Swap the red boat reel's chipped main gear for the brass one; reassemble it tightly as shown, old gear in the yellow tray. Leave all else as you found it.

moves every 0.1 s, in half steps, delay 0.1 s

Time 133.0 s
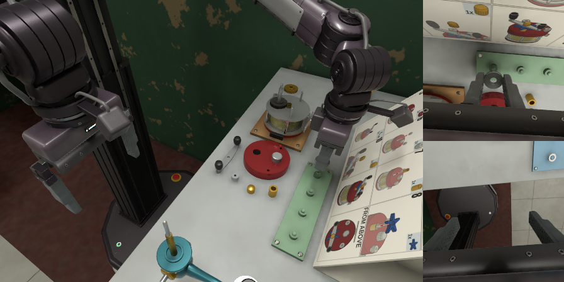C544 R456576314500600500448500415110e389506373 L556605344500600500448500415029e510523416

L497538501
L497526501
L499514502
L499508502500500500510
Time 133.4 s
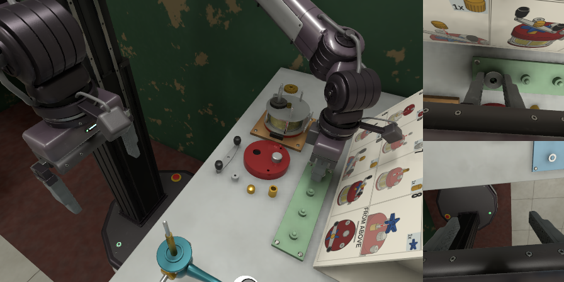C544 R456576314500600500448500415110e389506373 L556613344500600500448500415029e513522413

hold
hold
hold
hold
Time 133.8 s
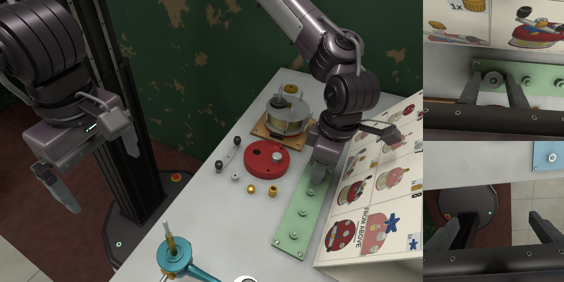C544 R456576314500600500448500415110e389506373 L556614344500600500448500415039e513521413

hold
L499482502500496500500
L498464506500490500513
L491454520500486500500
L486450540500484500500
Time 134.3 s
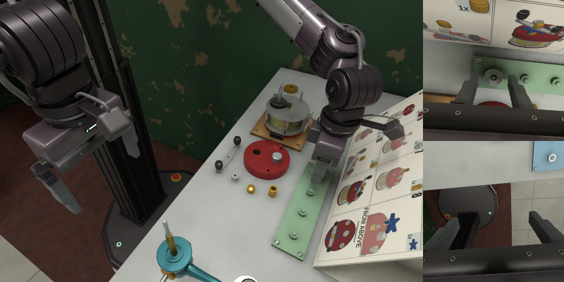C544 R456576314500600500448500415110e389506373 L556611344500600500451500413052e512522414

L479444558500484500500
L476442574500484500500
L473442582500482500500
L473444584500482500500
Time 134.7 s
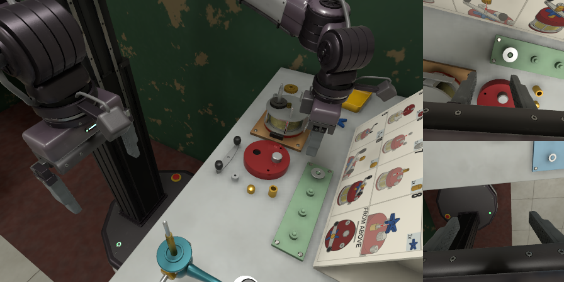C544 R456576314500600500448500415110e389506373 L552598356500600500462500407052e500528426

L472446586502482501500
L472446586502482501500
L472450586502484501500
L471458583502484501500
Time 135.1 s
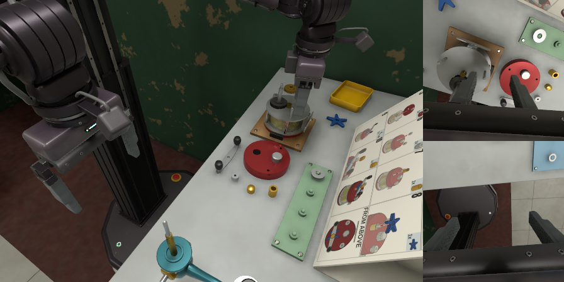C544 R456576314500600500448500415110e389506373 L545585377501600500477500403052e477528437

L475482572502482501500
L481510555500482500500
L491532531500484500500
L498542512500484500500
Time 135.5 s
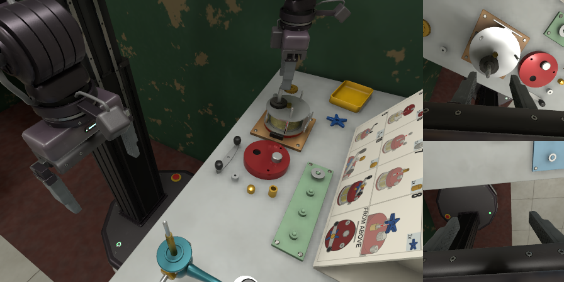C544 R456576314500600500448500415110e389506373 L540583391500600500490500401052e469526442

L499546502500482500500
L498544499500482500500
L498540499500486500500
L497536501500490500500
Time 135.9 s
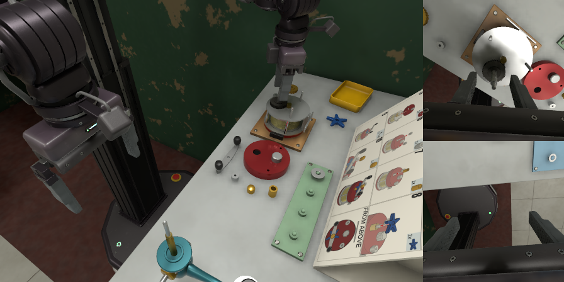C544 R456576314500600500448500415110e389506373 L541592391500600500502500400052e472526446

L497528501
L498520499
L499510502500500500500
hold
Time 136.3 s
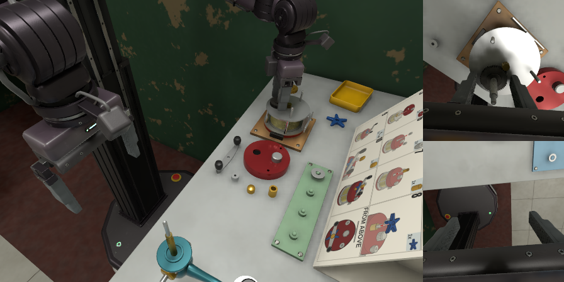C544 R456576314500600500448500415110e389506373 L540599391500600500506500400052e474526448

L498498499
L498498499500500500460
L498498499500500500460
L498498499500500500460
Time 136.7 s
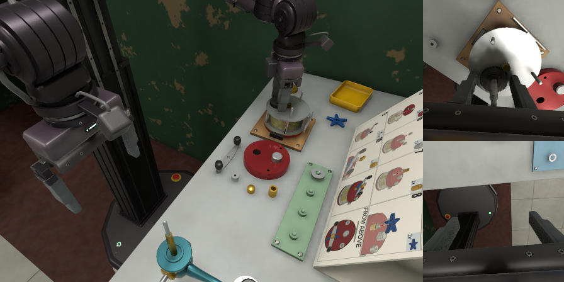C544 R456576314500600500448500415110e389506373 L541599391500600500506500400052e474526448

hold
L499500502
L499500502500500500460
L499500502500500500490
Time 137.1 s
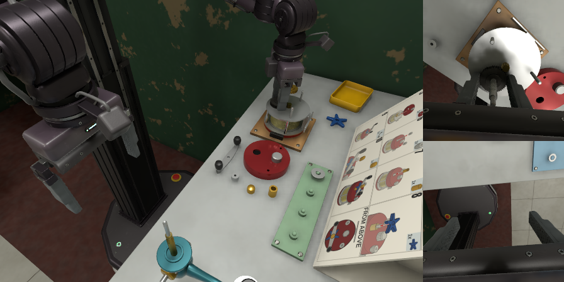C544 R456576314500600500448500415110e389506373 L541599391500600500506500400042e474526448

L497500501500500500490
L497500501500500500490
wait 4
L499482502
L499462502
L498448499
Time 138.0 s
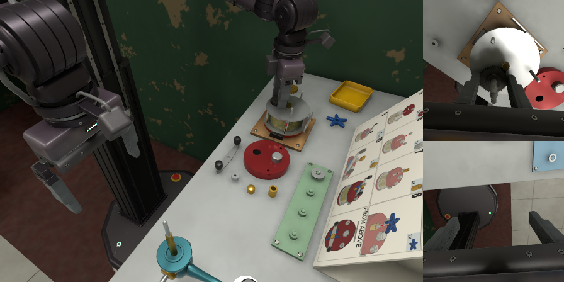C544 R456576314500600500448500415110e389506373 L541595391500600500506500400042e473526447

L498442499
L499440502e480500472
L503442503e482500466
L522450510500508500500e494502458
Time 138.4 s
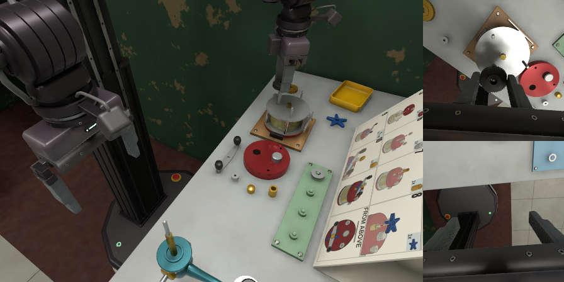C544 R456576314500600500448500415110e389506373 L541582392500600500506500400042e468526441

L546462519500516500500e510506448
L568482528500522500500e531510449
L581502535500526500500e551512459
L586512539500528500500e563510471
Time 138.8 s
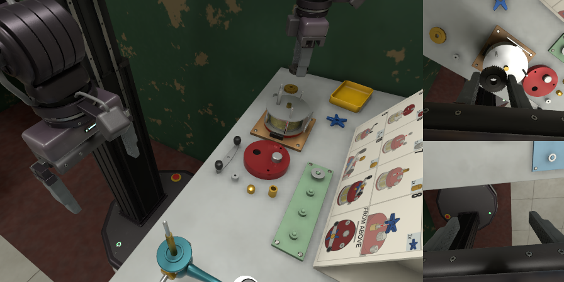C544 R456576314500600500448500415110e389506373 L555578397499600500490500400042e474528430

L586516539501528498500e569508484
L584518538501528498500e574504494
L582520538501530498500e577500504
L582524538501530498500
